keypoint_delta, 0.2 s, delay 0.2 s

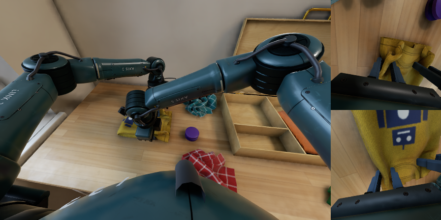R -49 422 277, 10 97 22, 15 -23 96, 26. L -33 420 394, 3 97 -25, -16 -24 -96, 26. Base. Head 8 46. Camera 1174, 0 72 70, 100 0 0

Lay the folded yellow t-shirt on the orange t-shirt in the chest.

R499505495505495529502493511 L501504506498494489496496473 B500500500 E501500
